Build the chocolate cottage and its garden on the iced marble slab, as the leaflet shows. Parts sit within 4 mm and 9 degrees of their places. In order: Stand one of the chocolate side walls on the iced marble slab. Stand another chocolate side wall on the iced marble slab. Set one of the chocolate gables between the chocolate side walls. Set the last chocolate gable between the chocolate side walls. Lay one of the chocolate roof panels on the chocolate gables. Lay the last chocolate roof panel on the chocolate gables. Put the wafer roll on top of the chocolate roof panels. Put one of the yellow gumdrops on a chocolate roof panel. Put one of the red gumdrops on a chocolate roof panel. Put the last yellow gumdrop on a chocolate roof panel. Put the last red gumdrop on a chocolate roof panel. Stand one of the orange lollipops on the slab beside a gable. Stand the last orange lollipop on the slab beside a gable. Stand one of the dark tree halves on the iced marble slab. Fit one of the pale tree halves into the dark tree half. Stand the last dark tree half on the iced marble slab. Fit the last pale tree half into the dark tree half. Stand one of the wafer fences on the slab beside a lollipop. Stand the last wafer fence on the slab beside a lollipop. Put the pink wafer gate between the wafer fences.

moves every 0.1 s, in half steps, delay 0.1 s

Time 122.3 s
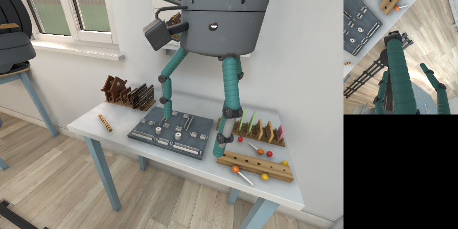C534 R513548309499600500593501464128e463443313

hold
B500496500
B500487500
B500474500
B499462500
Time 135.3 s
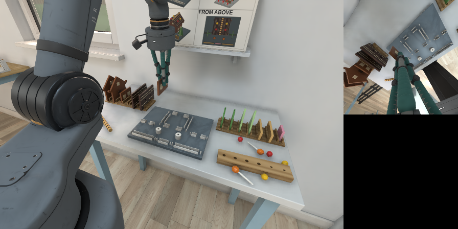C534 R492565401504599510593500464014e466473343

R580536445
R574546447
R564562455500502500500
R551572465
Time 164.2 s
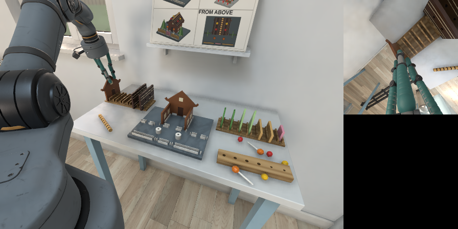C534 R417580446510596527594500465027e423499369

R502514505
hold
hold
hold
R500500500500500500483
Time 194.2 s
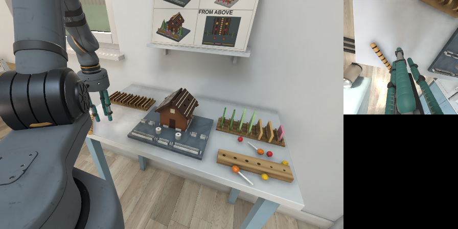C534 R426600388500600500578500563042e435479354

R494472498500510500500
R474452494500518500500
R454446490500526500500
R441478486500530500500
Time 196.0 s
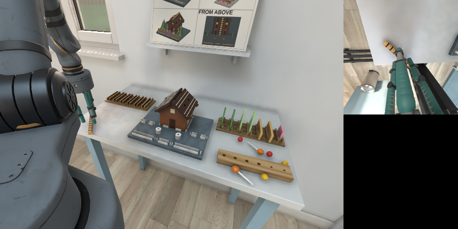C534 R412600385500600500594500535042e424479351

R501522503
R500522500
R501516498
hold
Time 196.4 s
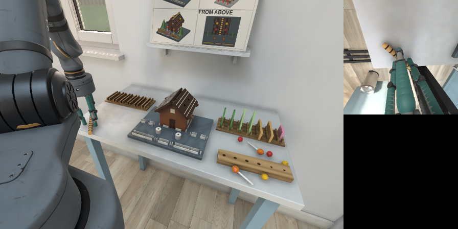C534 R412604385500600499594500535042e424482354

hold
hold
R500500500500500500479
hold
hold
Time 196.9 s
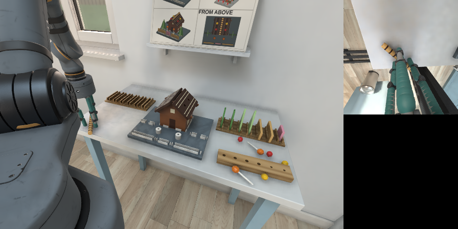C534 R412605385500600500594500535041e423482355

hold
hold
hold
hold
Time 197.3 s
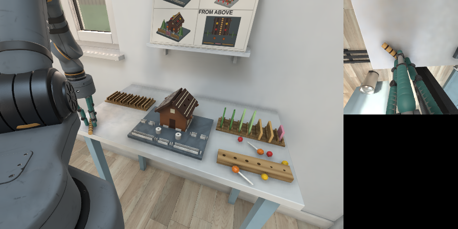C534 R412605385500600500594500535025e423482355

hold
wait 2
R500486500
R502470501500502500500
R517450501500510500500
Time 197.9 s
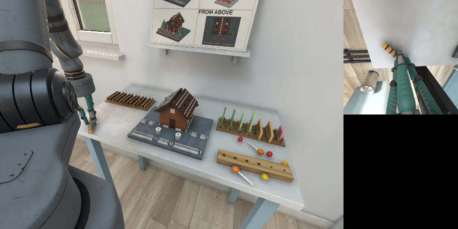C534 R412603385500600500594500535025e424481354

R537434500500516500500
R561432500499518502500
R578440500497520501500
R588448502498522499500
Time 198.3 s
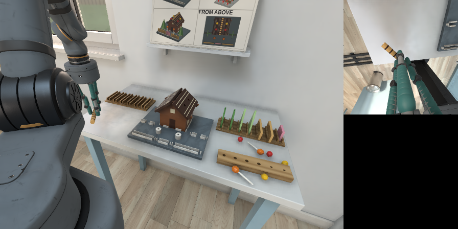C534 R422589385499600500597500524024e431474346

R592452504498522499500
R595456501498522499500e547486476
R597462502498522499500
R597464502499522497500
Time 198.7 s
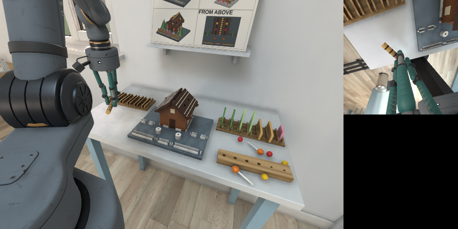C534 R442579386499600500600501507024e444470339

R599466502499522497500
R601468503501522498500
R601470503500520500500
R599470502500520500500
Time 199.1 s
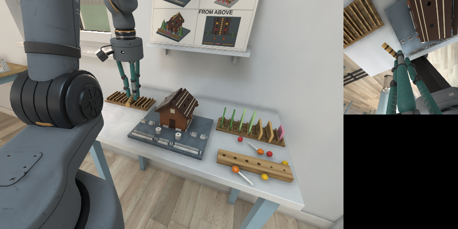C534 R464571386500600500600500491024e454468336

R599472502498522499500
R599474502499522497500
R599476502501522498500
R599482502500520500500
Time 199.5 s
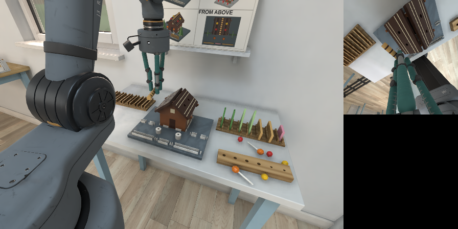C534 R486565387500600499597500475024e466469336

R594488503500518500500
R574502501501514498500
R546514500501508498500
R521514502
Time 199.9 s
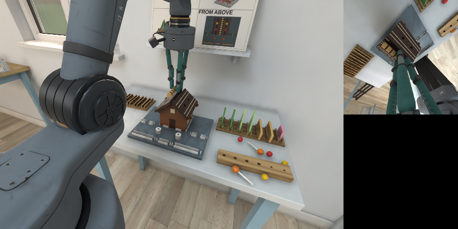C534 R504564388499600499593501463024e477472338

R506512502
R500508500
R500506500
hold
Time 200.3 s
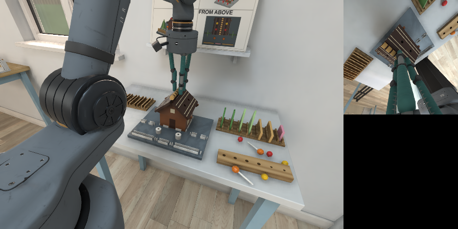C534 R506566388500600500593500462024e479473339

hold
R498500499
hold
hold
hold
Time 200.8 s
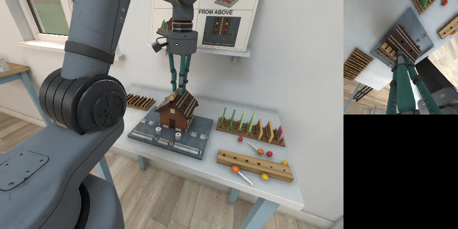C534 R505567388500600500593500462024e479473339

R499506502503500499500
R497510501
R497510501
R500510500
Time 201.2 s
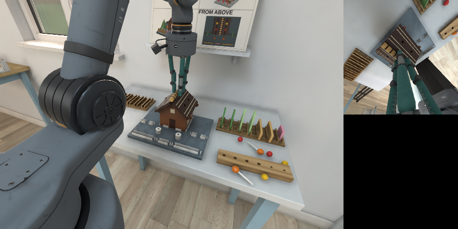C534 R505568388500600501593500462024e478472339

R500510500500498500500
R500506500
hold
hold
R500502500500500500514
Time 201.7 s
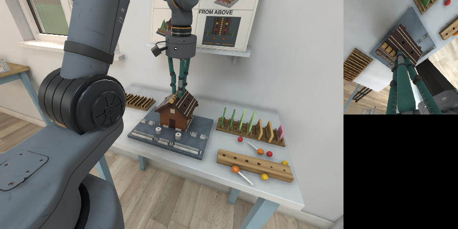C534 R505569388500600501593500463024e478473340

R500502500500500500510
hold
hold
hold
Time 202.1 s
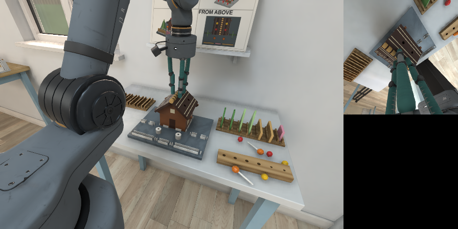C534 R505569388500600501593500463034e478473340

hold
R500488500
R503472497503500499500
R515458480505500498500
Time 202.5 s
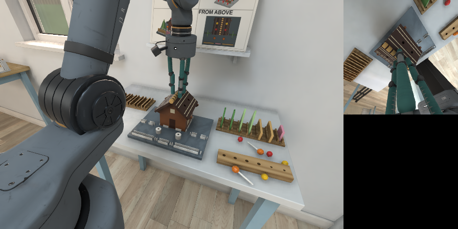C534 R505569388500600500593500463034e478473340

R530454459508500497500
R548470438509500495500
R560492423509500493500
R565510419509502493500
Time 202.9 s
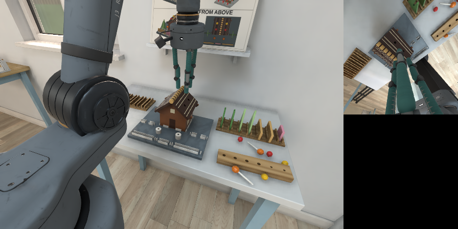C534 R511560380503600506593499463035e477468329

R564518421509502495500
R564524421509500495500
R564528421508500492500
R562530420508500492500
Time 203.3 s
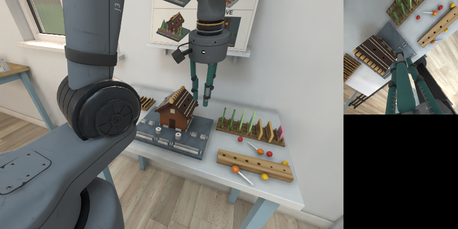C534 R526564362508599514593498463035e480465316

R562530420509500493500
R562532420509500493500
R561536422509500493500
R560538425509500493500
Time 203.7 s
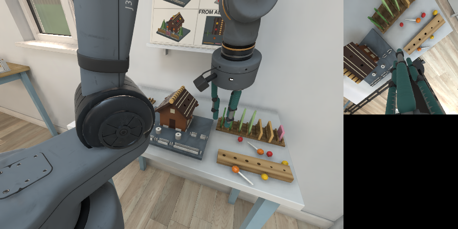C534 R540571345513597522593496463035e487465307

R561540428509500493500
R563544427509500493500
R562548430509500493500e581516458
R559556438509500493500e587524463
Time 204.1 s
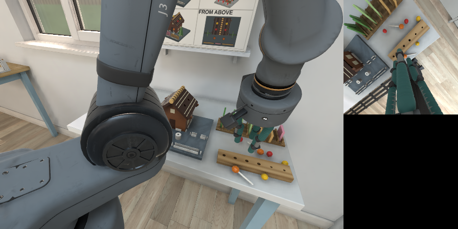C534 R555581327518594530592495462035e507467295

R554562449509500493500e592534467
R542558468507500494500
R527546487504500495500
R514528504
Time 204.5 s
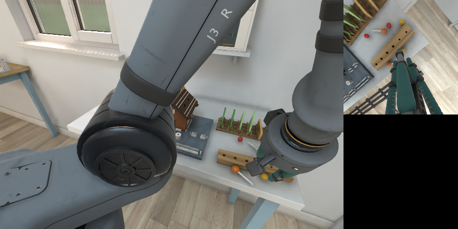C534 R564593317521591535592494462035e521473290

R506514507
R502506505
R502504505
hold
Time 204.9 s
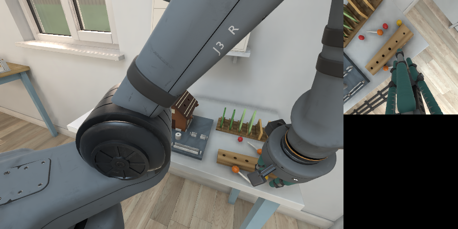C534 R566598318522591536592493462035e526477291

hold
R500500500
hold
hold
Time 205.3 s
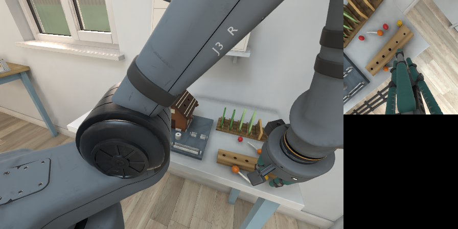C534 R566598318522591536592493462035e526477291

R499496502502504501495
R500488500507510505500
R500478500511516511500
R500472500515522515500
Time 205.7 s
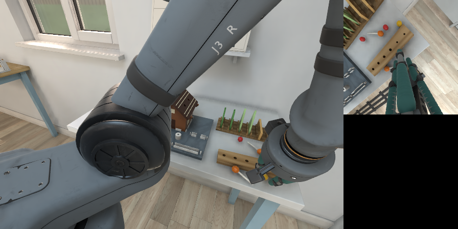C534 R566596318521590537590497456030e525476289

R498468499519524517500
R498466499519526517500
R499466497519526517500
R497466497520526519500
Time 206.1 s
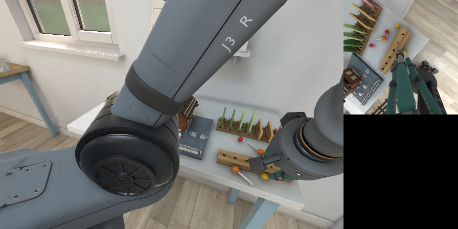C534 R566590318519588544581512442030e523474285

R496466494520528519500
R498468490519528517500
R495472487519526517500
R493476482520526519500
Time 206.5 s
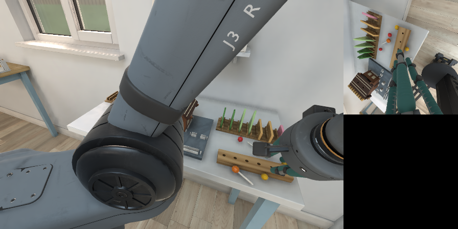C534 R565582316517583552564531430030e520471280

R491488475520526519500
R490500472521526517500
R493514475519528517500
R495524481518528519500
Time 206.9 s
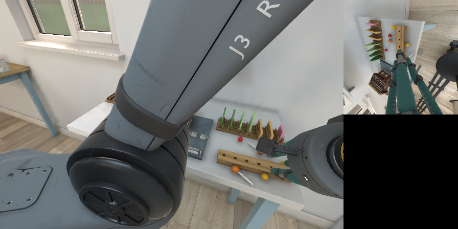C534 R563580311518576562540552424030e522472270

R499530493518526519500
R502534501519526517500
R504534506519526517500
R505532509518528519500
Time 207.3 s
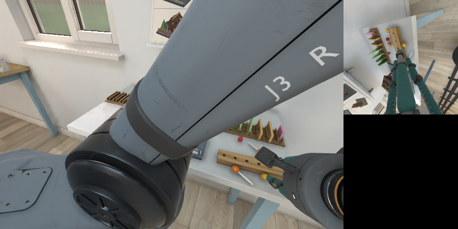C534 R563586309521571568520565426030e529477265

R506530511518528519500
R507530514516528518500
R506530516517526516500
R506528516517526516500
